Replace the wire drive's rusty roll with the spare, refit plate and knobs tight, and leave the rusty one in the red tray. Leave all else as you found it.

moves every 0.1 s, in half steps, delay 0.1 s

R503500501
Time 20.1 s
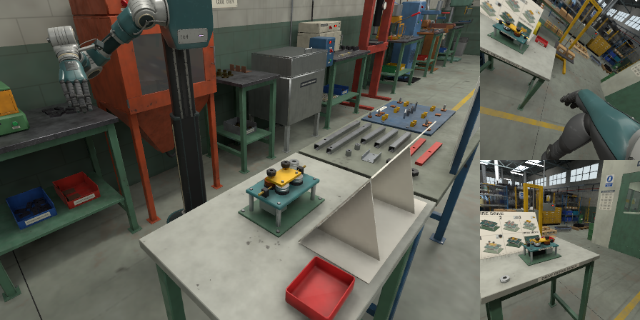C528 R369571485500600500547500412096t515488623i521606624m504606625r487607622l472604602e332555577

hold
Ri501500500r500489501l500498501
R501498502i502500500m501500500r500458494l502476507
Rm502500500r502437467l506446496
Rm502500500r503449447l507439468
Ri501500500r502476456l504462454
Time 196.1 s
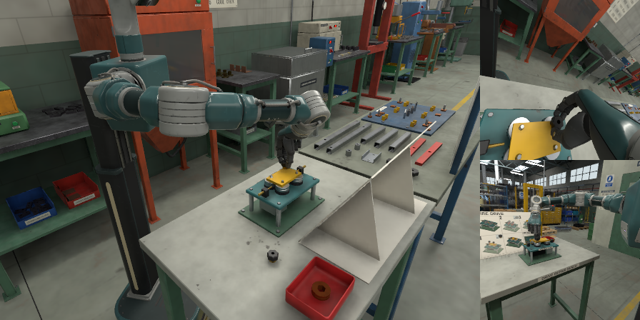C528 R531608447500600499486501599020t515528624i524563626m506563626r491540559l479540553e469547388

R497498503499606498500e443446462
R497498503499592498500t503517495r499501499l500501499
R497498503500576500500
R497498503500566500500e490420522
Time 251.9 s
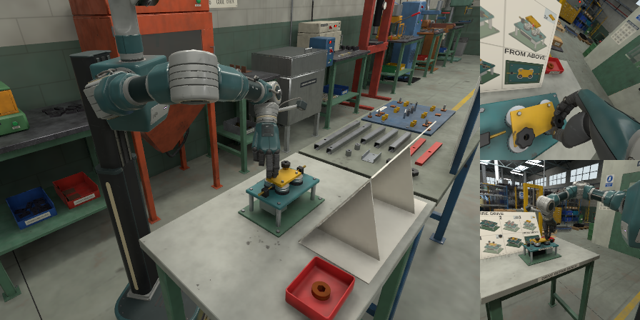C528 R519609435501600501485501401020t515530625i524564625m506564625r490543556l478542551e474533400

R495500502499582503500e515408605
R496498502498568501500e508408615
R498498501500548500500e505448583
R498498501500524500500
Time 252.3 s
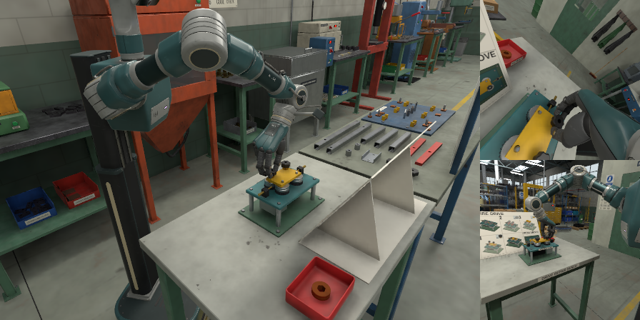C528 R519609435500600500430500429020t515529625i524564625m506564625r490543556l478542551e478517419

hold
hold
Rt502517495
R496500502500498500500t501508498i499496499m500497499
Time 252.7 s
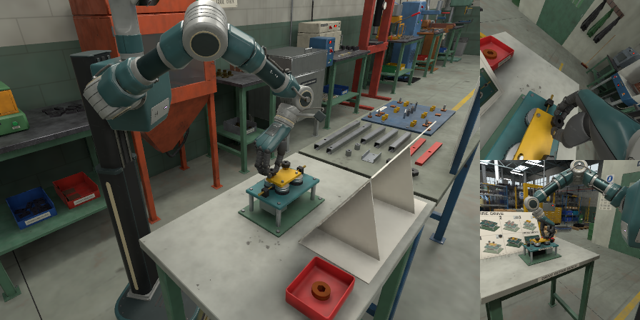C528 R519609435500600500422500437020t515530625i524564625m506564625r490543556l478542551e478514424

R496500502500496500500t500499500i500501500m500501500
R496500502500494500500
R497500503500484500500t500499500i500502500m500502500e500506491
R497500503500448500500t500499500i500503500m500503500e494514463
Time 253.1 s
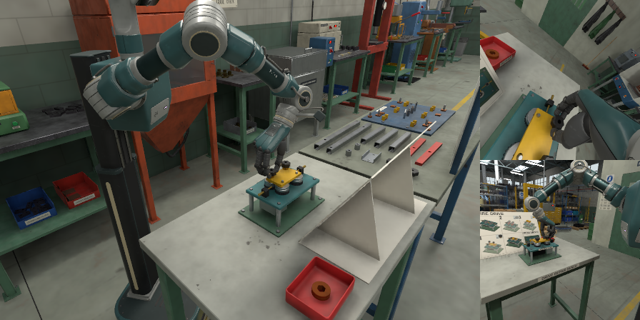C528 R519609435501600500424500435023t515527625i524565625m506565625r490543556l478542551e478514423

R496500502500408500500t500497500i500504500m500504500e489526432
R496498502502386499500t500493499i500506500m500506500r500500503l500499503e481528419
R497498503502382499500t500493499r500499504e473528418
R500500504501382497500t500496500r500498507l501498506e467534414
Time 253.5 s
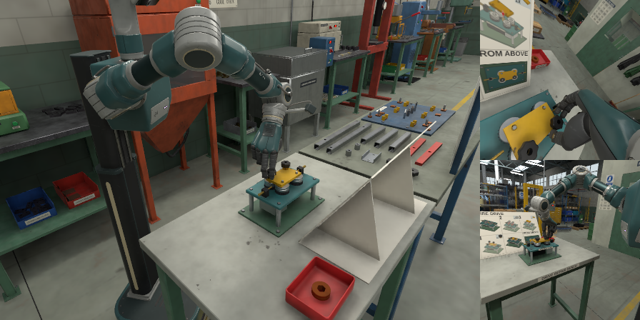C528 R519609435500600501478501402033t515522624i524571625m506571625r490543558l478541553e475518412

R500500504501382497500t500499500r500499504e457528414
R501498502501384497500t500501500r500500503l500500503
R499498503501384497500r500500502l500500502e432526408
R497498503501382497500r500500502
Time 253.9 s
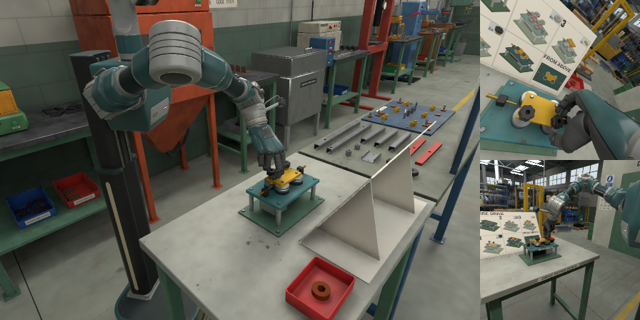C528 R519609435499600500558501418037t515520624i524572625m506572625r490542563l478540557e466522395

R499500503501382497500e409550401
R499498503501386497500r500499501l501500501
R500500500501392497500r500499501
R499498503503406497500e440514464
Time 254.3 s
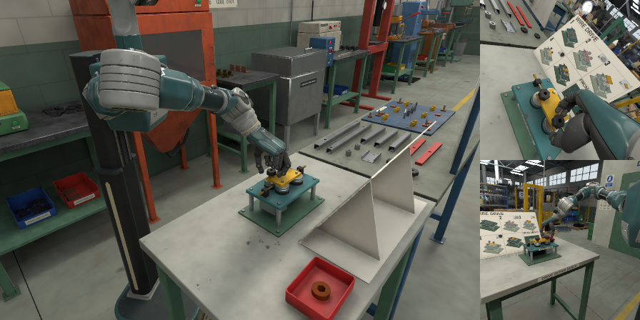C528 R519609435500600499599500486037t515520624i524572625m506572625r490541565l479539559e450531377

R501498502504422498500
R501498502502430499500r500500501
R503498501502434499500
R503498501501436497500e489534485
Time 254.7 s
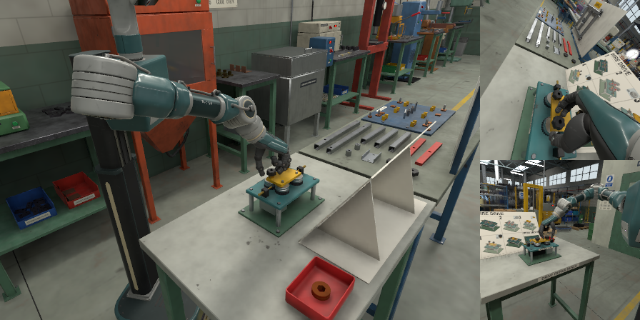C528 R519609435500600500591500541037t515520624i524572625m506572625r490540566l479539559e441532372

R500500500501438497500e494558483
R497500499499438498500e500570485
R498498501499432498500e512576492
R499498503499418498500e528578503
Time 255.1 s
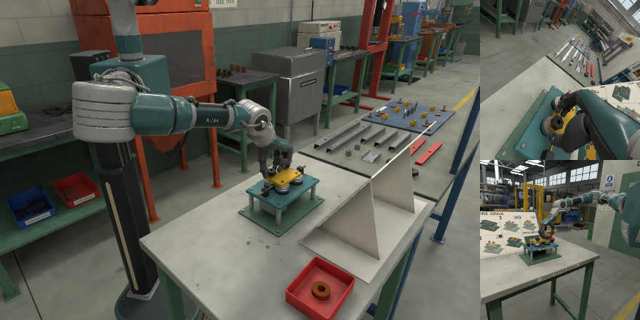C528 R519609435500600500565500576037t515520624i524572625m506572625r490540566l479539559e440541369

R498500501500408500500
R499500503500396500500
R500498504501386497500
R498500505501382497500
